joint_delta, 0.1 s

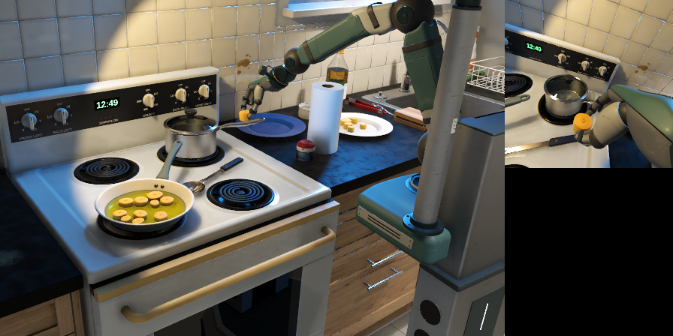R joints -20 16 109 12 37, 602 236 190, 6 41 -91, 99 -14 0, 18, tips 14 24 124, 15 69 125, 6 45 64. Torso joints 657. Base. Camera -722 1067 725, 76 -49 -42, -53 -85 4

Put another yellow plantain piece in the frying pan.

R444500518481501485t501507499i501493498m500500500 B500500500
